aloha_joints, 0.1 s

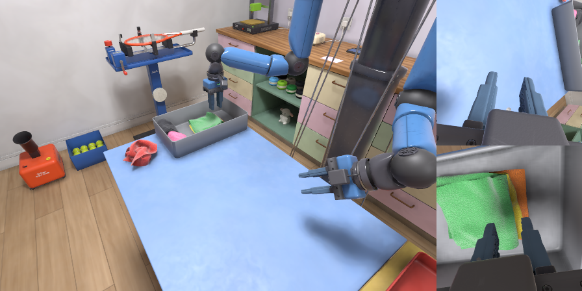R joints 35 -6 111 1 -103 56, 348 -395 98, 4 0 -100, -100 0 -4, 30. L joints 22 -8 106 52 -93 -32, 437 170 147, 32 -72 -61, -40 -69 60, 30. Torso joints 777. Base. Camera 850 402 607, -42 -66 -62, -83 56 -3
[0.384, -0.135, 1.847, 0.911, -1.629, -0.565, 0.32, 0.604, -0.106, 1.934, 0.021, -1.795, 0.972, 0.32, 0.777, 0.000, 0.000, 0.000]

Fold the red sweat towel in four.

[0.384, -0.135, 1.847, 0.911, -1.629, -0.565, 0.32, 0.604, -0.099, 1.971, 0.022, -1.839, 0.972, 0.32, 0.777, 0.000, 0.000, 0.000]
